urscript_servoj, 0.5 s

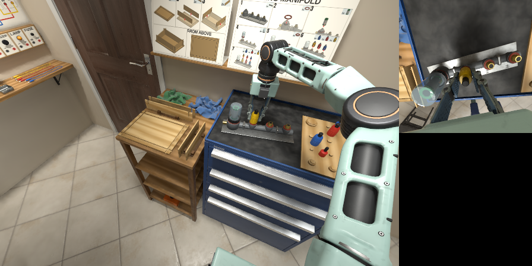R joints 12 66 71 60 -60 86 -147, 641 176 95, 0 -1 -100, 18 -98 1, 33. Torso joints 430. Base. Camera -6 167 607, 63 28 -72, 40 -92 0
servoj([0.2131, 1.1524, 1.2307, 1.0516, -1.0475, 1.5095, -2.5700])
rq_move(195)
set_torso([0.430])
set_base([0.000, 0.000, 0.0000])

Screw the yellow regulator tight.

servoj([0.2062, 1.1308, 1.1910, 1.0532, -1.0094, 1.4902, -2.1101])
rq_move(213)
